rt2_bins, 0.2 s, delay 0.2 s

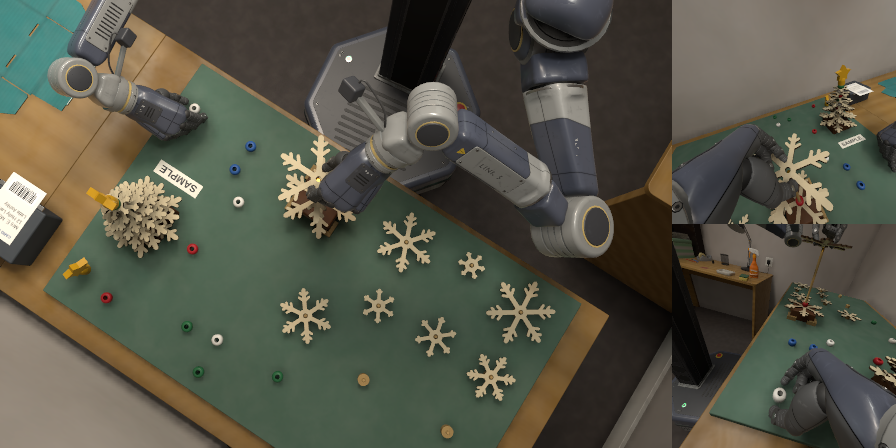R 375 -318 28, -40 13 -91, 23 97 4, 20, tips 16 22 124, 15 71 125, 6 44 74, -10 41 66, -21 39 60. L 426 -9 235, -1 -42 -91, -99 12 -4, 15, tips 15 -25 125, 15 -67 126, 7 -44 68, -10 -41 61, -22 -40 55. Base. Camera 582 96 1173, -11 -5 -99, -44 90 0

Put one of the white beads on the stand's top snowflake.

0 128 128 128 128 128 128 204 127 128 128 128 128 128 128 128 128 128 128 128 128 128 128 129 128 126 128 128 128 254 128 128 128 128 128 128 128 128 128 128 128 128 128 128 128 128 128 128
